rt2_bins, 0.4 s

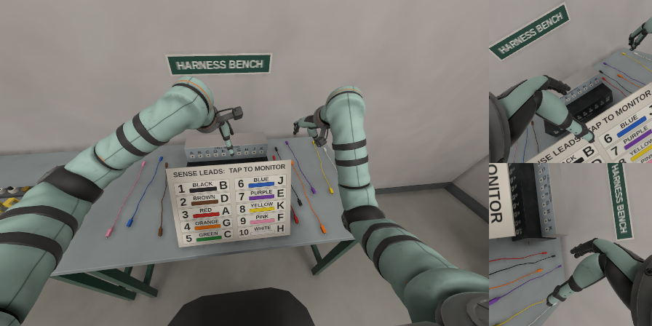R 550 -275 312, 21 -34 -91, 85 52 0, 81, tips 13 -10 103, 18 89 104, 3 90 105. L 491 -6 355, 0 -34 -94, -100 0 0, 81, tips 13 10 103, 18 -89 104, 3 -90 105. Base. Head -6 42. Camera 93 -5 644, 72 -8 -69, -10 -99 1

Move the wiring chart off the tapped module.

0 128 128 128 128 128 128 0 128 128 128 128 128 128 128 128 128 128 128 128 128 128 128 0 128 128 128 128 128 128 128 128 128 129 141 128 128 128
